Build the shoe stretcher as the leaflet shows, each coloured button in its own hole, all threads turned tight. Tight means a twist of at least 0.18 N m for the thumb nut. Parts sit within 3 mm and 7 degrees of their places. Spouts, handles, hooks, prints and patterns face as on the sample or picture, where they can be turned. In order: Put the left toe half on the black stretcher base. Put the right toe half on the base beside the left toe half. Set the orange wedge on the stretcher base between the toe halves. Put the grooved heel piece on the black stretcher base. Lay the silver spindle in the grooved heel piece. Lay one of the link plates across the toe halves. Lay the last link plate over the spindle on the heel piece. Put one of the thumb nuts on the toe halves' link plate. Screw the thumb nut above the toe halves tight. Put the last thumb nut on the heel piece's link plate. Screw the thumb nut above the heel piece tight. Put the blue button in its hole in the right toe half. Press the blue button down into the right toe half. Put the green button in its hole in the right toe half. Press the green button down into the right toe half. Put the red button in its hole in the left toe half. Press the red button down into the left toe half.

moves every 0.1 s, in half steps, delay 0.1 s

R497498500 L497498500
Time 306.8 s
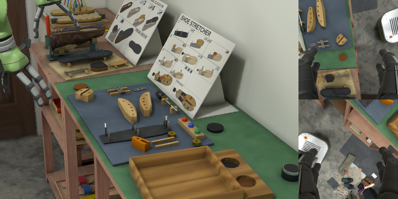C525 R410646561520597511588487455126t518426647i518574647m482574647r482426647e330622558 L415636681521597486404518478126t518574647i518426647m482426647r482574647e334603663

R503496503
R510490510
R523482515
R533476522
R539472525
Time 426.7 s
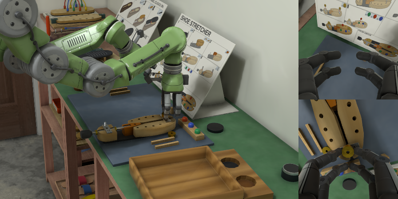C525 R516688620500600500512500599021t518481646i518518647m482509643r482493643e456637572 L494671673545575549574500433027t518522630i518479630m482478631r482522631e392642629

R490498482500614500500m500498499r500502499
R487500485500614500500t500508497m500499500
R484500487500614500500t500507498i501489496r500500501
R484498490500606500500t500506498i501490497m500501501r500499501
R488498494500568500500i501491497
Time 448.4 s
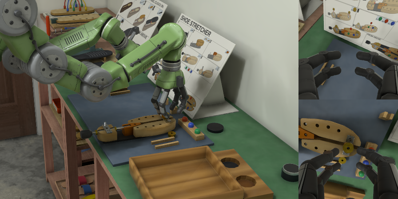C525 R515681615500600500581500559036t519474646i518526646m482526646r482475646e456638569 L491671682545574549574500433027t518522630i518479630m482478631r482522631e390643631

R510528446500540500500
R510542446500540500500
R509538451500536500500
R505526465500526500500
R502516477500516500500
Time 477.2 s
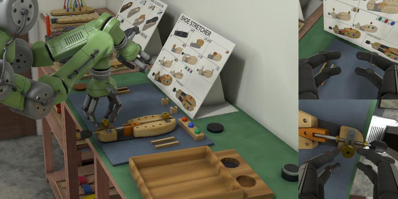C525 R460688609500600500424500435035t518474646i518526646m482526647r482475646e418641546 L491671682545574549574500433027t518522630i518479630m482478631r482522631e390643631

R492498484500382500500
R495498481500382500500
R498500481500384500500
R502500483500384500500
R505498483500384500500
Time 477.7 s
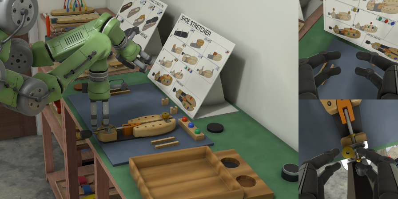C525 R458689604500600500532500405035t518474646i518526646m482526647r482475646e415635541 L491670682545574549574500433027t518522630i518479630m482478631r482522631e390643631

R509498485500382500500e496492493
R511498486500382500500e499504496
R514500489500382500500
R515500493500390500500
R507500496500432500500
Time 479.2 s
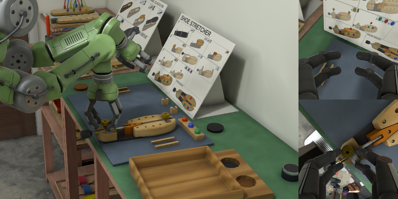C525 R461689601500600500595500469024t518480647i518520646m482522647r482482646e415634540 L491671682545574550574500433027t518522630i518479630m482478631r482522631e390644631

R485498510500602500500t500503499i500497499m500494498r500504499
R486500511500614500500t500506498i500492497m500490497r500508497
R487500513500616500500t500508497i500489496m500488496r500510496
R491500515500616500500t500509497i500488496m500488496r500510496
R494498515500616500500t500510497i500486496m500491497r500508497
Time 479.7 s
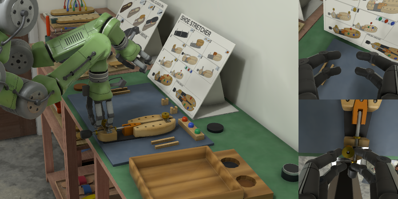C525 R458689604500600500525500403021t518482646i518519646m482510643r482492643e416639541 L491671682545574550574500433027t518522630i518479630m482478631r482522631e390644631

R498498517500618500500i500486495
R503500516500616500500t501511497r500504499
R507498515500616500500i500486495
R509498514500616500500r500503499
R510500510500616500500t500508497i500488496m500499500r500501500
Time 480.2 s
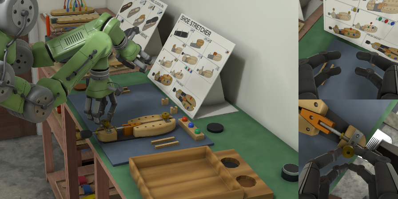C525 R460689609500600500426500432020t519482646i518519646m482507643r482494643e419644546 L491671682545574550574500433027t518522630i518479630m482478631r482522631e390644631

R513500507500616500500t500506498i500491498m500501501r500498501
R515500503500616500500t500505498i500493498m500504501r500496501
R516498500500616500500t500504499i500495499m500505502r500495502
R515498496500616500500t500503499i500496499m500505502r500495502
R515500493500616500500t500505499i500494499m500502501r500498501e504508502
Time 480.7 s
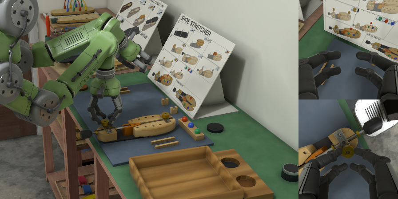C525 R464688610500600500405500532022t519481647i518519646m482512645r482489645e422649550 L491671682545574549574500433027t518522630i518479630m482478631r482522631e390644631

R514500489500616500500t500506497i500492497m500498499r500502499e503500497
R511498486499616498500t500506498e502502496
R507500484499616498500i501493497m500499499r500501499e498502494
R505500483500616500500t500507498i501490497m500498499r500502499e496502493
R500498482500616500500t500510497i501486496m500494498r500506498e493498488
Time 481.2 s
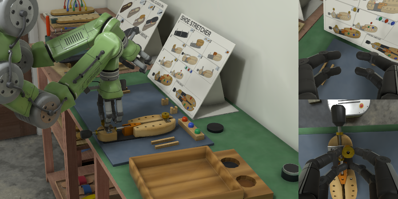C525 R467689606500600500483500599021t519481646i518519646m482510644r482491644e422649548 L491670682545574549574500433027t518522630i518479630m482478631r482522631e390644631

R498498481500616500500t500511496i501486495r500507497e493498488
R493498482500616500500t500511496i501485495m500494498r500506498e491502486
R490500485500616500500t500509497i501488496m500499500r500501500e490504488
R487500487500616500500t500506498i501491497m500502501r500498501e490500488
R486498489500610500500t500505498i501493498m500504501r500496501e491504489
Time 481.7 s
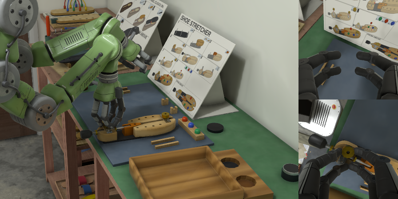C525 R465689602500600500578500562021t518482647i518519646m482508643r482493643e419649545 L491670682545574549574500433027t518522630i518479630m482478631r482522631e390643631

R489498493500568500500t500504499i501495499m500505502r500495502
R495500497500526500500t500504499i501496499m500505502r500495502
Ri501495499m500503501r500498501
Ri501495498m500501500
Rt500503499i501496499
R500500500500496500500t500501500i500499500
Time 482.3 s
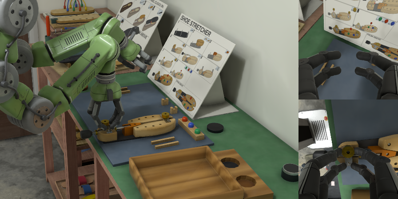C525 R464689601500600500594500535022t518481647i518519647m482513645r482489645e418650544 L491670682545574550574500433027t518522630i518479630m482478631r482522631e390644631

R500498500500492500500t500499500i500501500r500499500
R503498500500476500500t500499500m500501500r500498500
R504500502500454500500t500498500i500502500m500503500r500497500
R508500506500422500500t500497500i500503500m500504500r500497500
R510498510500396500500t500494500i500506500m500508501r500492501
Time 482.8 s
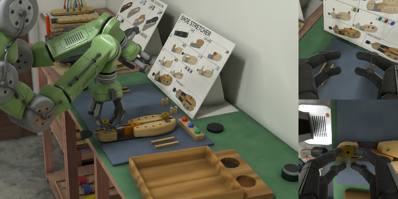C525 R465689602500600500581500558026t518479647i518521647m482514645r482487645e419648545 L491671682545574550574500433027t518522630i518479630m482478631r482522631e390644631

R510498512502386499500m500510502r500491501
R508500516502382499500i500503500r500494500
R502500519502382499500m500506501r500496500
R498500517500382500500r500498500
R493498516500382500500e501476504 Le500502500
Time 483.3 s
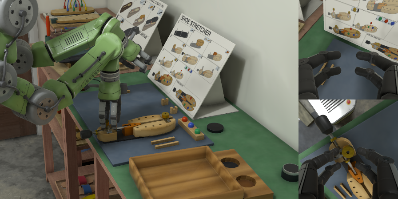C525 R467689606500600500489500599036t518474647i518526647m482524647r482474647e421644547 L491671682545574549574500433027t518522630i518479630m482478631r482522631e390644631

R489498514502384499500 L496498498
R486498511502384499500
R484500508500384500500
R484500505500382500500
R483500504500382500500
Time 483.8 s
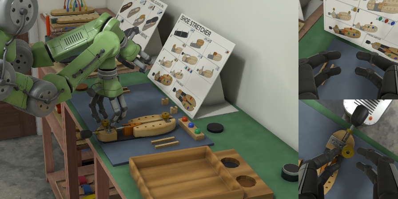C525 R464689610500600500407500537036t518474647i518526647m482526647r482474647e420639548 L490671682545574550574500433027t518522630i518479630m482478631r482522631e390644631

R480498498500382500500
R481498495500382500500
R482498491502384499500
R484500487500384500500
R487500485500382500500
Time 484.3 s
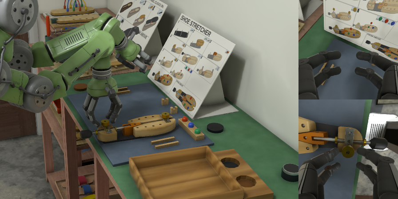C525 R460689609500600500424500435036t518474647i518526647m482526647r482474647e417635544 L490671682545574549574500433027t518522630i518479630m482478631r482522631e390644631

R492500484500382500500e491496486
R493498482500382500500
R498498481500384500500e493502488 Le500494500
R500498482500384500500e495506491
R505500483500382500500e496502493
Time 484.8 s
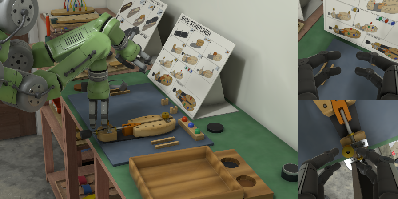C525 R458688605500600500522500402036t518474647i518526647m482526647r482474647e415634541 L491671682545574549574500433027t518522630i518479630m482478631r482522631e390643631

R507500484500382500500e499502496
R511500486500382500500
R514500489500382500500e504498502
R515498493500390500500e504496505
R510498497500430500500
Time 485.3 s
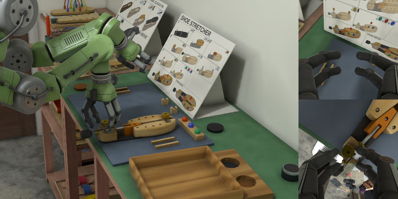C525 R461689601500600500596500473036t518474647i518526647m482526647r482474647e415634540 L491671682545574550574500433027t518522630i518479630m482478631r482522631e390644631

hold
R499500498499496498500
hold
hold
R497498500500502500500t500504500i500496500m500497500r500503500
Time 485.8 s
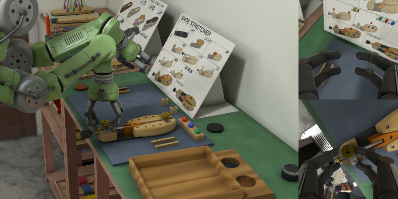C525 R462689601500600500600500494036t518474647i518526647m482526647r482474647e415633540 L490671682545574549574500433027t518522630i518479630m482478631r482522631e390643631

R497500500500504500500t500506500i500494500m500495500r500505500
R497500500500508500500t500506500m500495500
R496498501500516500500t500506500i500494500m500495500r500505500
R493498501500532500500m500495500r500505500
R490500500502552499500t500504499i500496499m500495499r500504499
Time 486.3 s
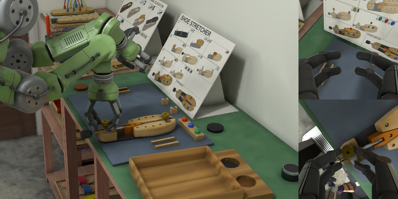C525 R462688601500600500599500484024t518480647i518520647m482522647r482479647e415634540 L491671682545574550574500433027t518522630i518479630m482478631r482522631e390643631

R485500504500580500500t500508497i500491496m500488496r500508497
R484500508500602500500t500511495i500485494m500483493r500512495
R486498511500612500500m500488495
R487498513500616500500t500511496i500483494m500491497r500509497
R491498515502616499500m500496499r500504499
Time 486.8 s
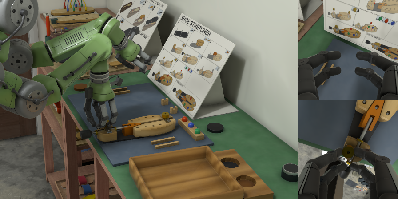C525 R459689603500600499554500416021t518482646i518519646m482507642r482492642e415639541 L490671682545574550574500433027t518522630i518479630m482478631r482522631e390643631

R495498517502616499500
R498498517500618500500i500485495m500499500
R503498516500618500500t500509497i500487495m500501500r500500501
R507498515500616500500t500508497i500488496m500502501r500498501
R509498514500616500500t500507498i500490497m500503501r500497501
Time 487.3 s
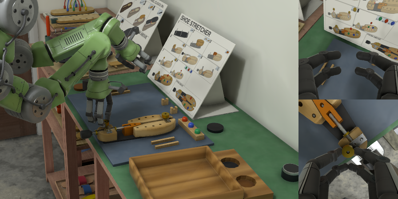C525 R459689608500600500452500413021t518482647i518518646m482507642r482492643e418644545 L491671682545574550574500433027t518522630i518479630m482478631r482522631e390643631

R510498510500616500500t500506498i500491497m500504502r500496501
R513498507500616500500
R515498503500616500500i500492497m500503501r500497501
R516498500500618500500i500491497m500501500r500499500
R516498497500616500500t501508498i500489497m500499500r500501500
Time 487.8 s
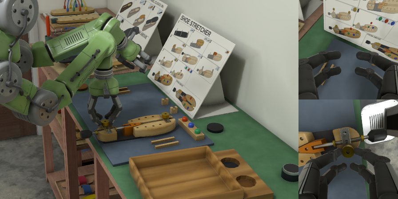C525 R463689610500600500400500500022t518481647i518519647m482511644r482488644e421648549 L491671682545574549574500433027t518522630i518479630m482478631r482522631e390643631

R515500493499616498500t501509497i500488496m500496499r500504499
R512500490499616498500t501510496i500486495m500495498r500505498
R510500487500618500500t500509497i500487496m500497499r500502499
R507498484500616500500t500507497i500491497m500502500r500498500
R503498482500616500500t500506498i500493498m500505502r500495502
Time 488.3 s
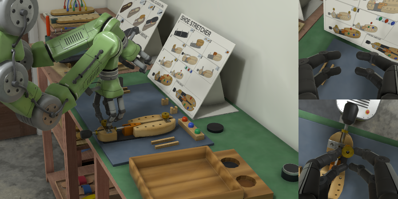C525 R466689608500600500444500583021t518481647i518518646m482507643r482492643e422652550 L491671682545574549574500433027t518522630i518479630m482478631r482522631e390643631

R500500482500618500500t501505498i500494498m500506502r500494502
R498498481500616500500t501507498i499491497m500502501r500498501
R493498482500616500500t501510497i499488496m500496499r500504499
R492500484500616500500t500511496i499484494m500492497r500508497
R489500486500616500500t500511496
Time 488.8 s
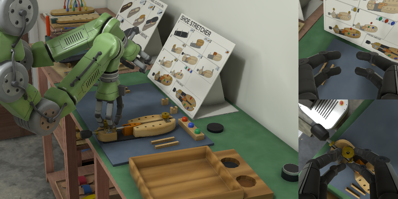C525 R466688603500600500555500584021t519481647i518518647m482510644r482489644e421654547 L490671682545574549574500433027t518522630i518479630m482478631r482522631e390643631

R487500487499610498500t500509497i499487495m500498499r500502499
R491500492500570500500t500507498i499490497m500503501r500497501
R495498497500526500500t500505499i499492498m500506502r500494502
Ri499494498m500507502r500494502
Rt501504499i499495498m500506502r500494502
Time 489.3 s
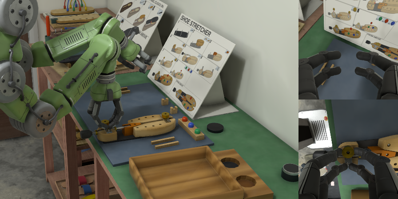C525 R464688602500600500594500535022t518481647i518519647m482510644r482489644e419654545 L490671682545574549574500433027t518522630i518479630m482478631r482522631e390643631

Rt500503499i499496499m500503501r500497501
R500500497500496500500t500501500i500499500m500499500r500501500
R500500497500492500500t500499500i500500501m500497499r500503499
R503500500500474500500t500499500i500501500m500498499r500502499
R506500501500454500500t500498499i500502499m500500499r500500499
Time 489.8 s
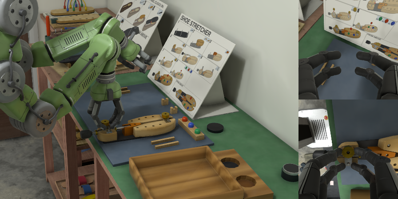C525 R464688602500600500592500540024t518480648i518520647m482512644r482487644e419654545 L490671682545574549574500433027t518522630i518479630m482478631r482522631e390643631

R508500506500426500500t500497500m500502500r500498500
R509498511500402500500t500495500i500505500m500508501r500493501
R509498514500390500500t500495500i500505500m500511502r500491501
R507500515502388499500m500511502r500494501
R504500517502388499500i500502500
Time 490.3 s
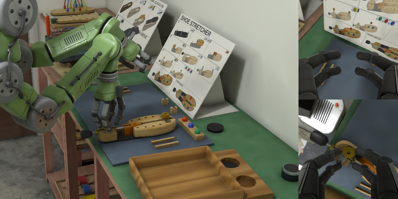C525 R466688604500600500535500594034t518475647i518525647m482519645r482477646e421650547 L490670682545574550574500433027t518522630i518479630m482478631r482522631e390643631

R500498516500388500500m500504501
R494498515500388500500
R491498515500390500500m500502500
R487498513500390500500m500501500
R485498510500390500500
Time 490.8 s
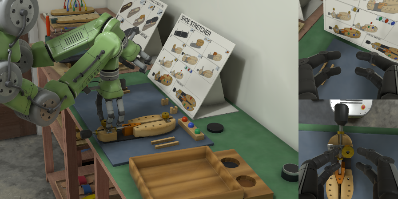C525 R466689608500600499438500578036t518474647i518526647m482525646r482474647e422646549 L490671682545574550574500433027t518522630i518479630m482478631r482522631e390643631

R485500507500390500500
R484500505500390500500
R483498501501388502500
R482498497501396502500
R487500497502434499500
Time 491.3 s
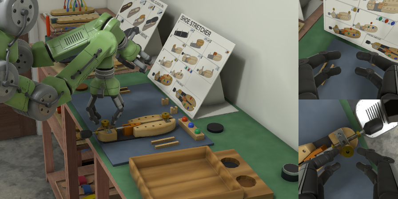C525 R462689610500600500400500498036t518474647i518526647m482525646r482474647e420643548 L491671682545574549574500433027t518522630i518479630m482478631r482522631e390643631

R496500498502476499500
hold
hold
R499498498500502500500t500504500i500497500m500498500r500503500
R499498498500504500500t500506500i500495500m500496500r500505500
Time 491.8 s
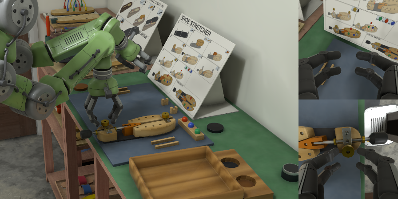C525 R461689610500600500405500469036t518474647i518526647m482525646r482474647e419642547 L491671682545574549574500433027t518522630i518479630m482478631r482522631e390643631

R500498500500510500500i500495500m500496500
R502500499500516500500t500506500i500495500m500496500r500505500
R504500499500532500500i500495500m500496500r500505500
R506500501500550500500m500496500
R509500498500570500500t500503499i500497499
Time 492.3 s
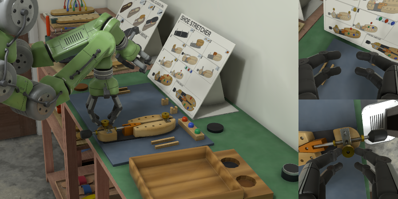C525 R462689610500600500401500487023t518481647i518520647m482520646r482481647e420643548 L490671682545574549574500433027t518522630i518479630m482478631r482522631e390643631

R513498497500586500500t500508497i500492497m500493498r500507498
R513498494500594500500t500512495i500486494m500489495r500512495
R512498493500596500500i500485494m500489495r500512495
R508498491500596500500t500512496i500483494m500491497r500509496
R508498488500596500500
